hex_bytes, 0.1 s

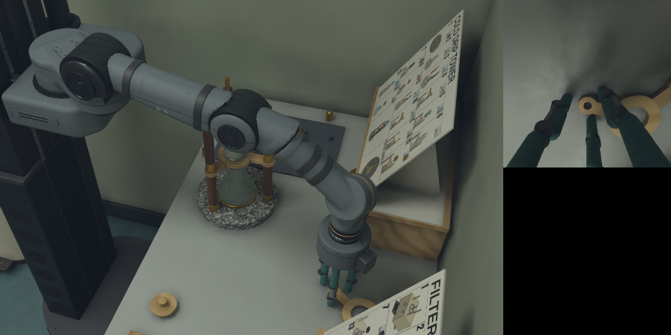R 178 1076 688, 0 100 0, 98 0 20, 46. Camera 1852, 0 72 70, 100 0 0

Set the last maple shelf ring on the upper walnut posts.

800800800800800800D27
